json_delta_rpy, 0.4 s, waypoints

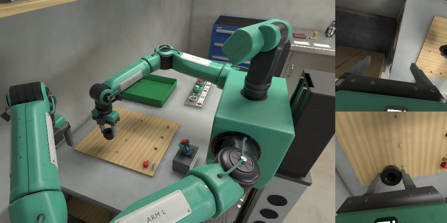R 611 43 107, 0 0 -100, -100 3 0, 53. L 570 341 278, 1 0 -100, 0 -100 0, 110. Camera 118 619 767, 27 -75 -60, -94 -35 2

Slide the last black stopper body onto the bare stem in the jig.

{"right": {"position": {"x": -67.4, "y": -135.7, "z": 13.8}, "rotation": {"roll": 0.0, "pitch": 0.5, "yaw": 0.0}, "grip": 0.40}, "left": {"position": {"x": 0.0, "y": -0.3, "z": -0.2}}}
